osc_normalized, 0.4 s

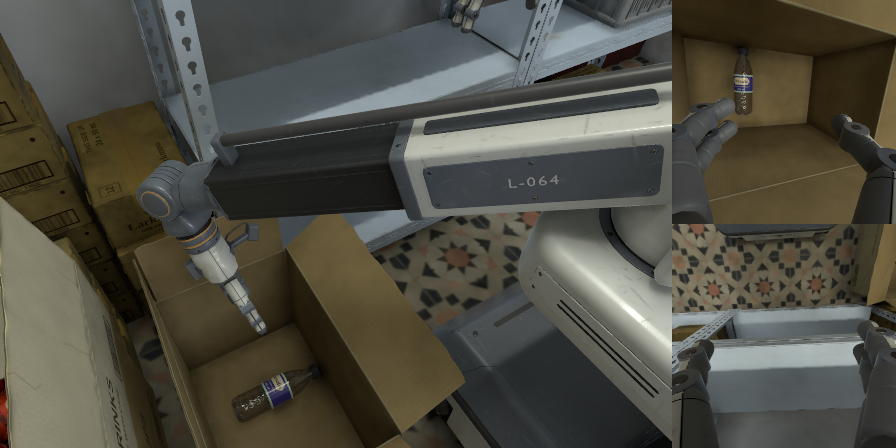R 484 14 735, 0 0 -100, 0 100 0, 126, tips 0 -75 146, 12 74 147, -12 74 147. L 395 535 386, -36 -21 -91, -93 1 37, 88, tips 0 53 145, 12 -52 147, -12 -52 147. Camera -47 630 1072, 58 -34 -74, -50 -86 1

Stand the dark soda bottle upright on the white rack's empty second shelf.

[0.003, 0.002, -0.279, 0.000, 0.000, 0.000, -1.00, 0.000, 0.000, 0.000, 0.000, 0.000, 0.000, 0.000, 0.000, 0.000, 0.003, 0.003, -0.276, 0.000, 0.000, 0.000, -0.40, 0.000, 0.000, 0.000, 0.000, 0.000, 0.000, 0.000, 0.000, 0.000]
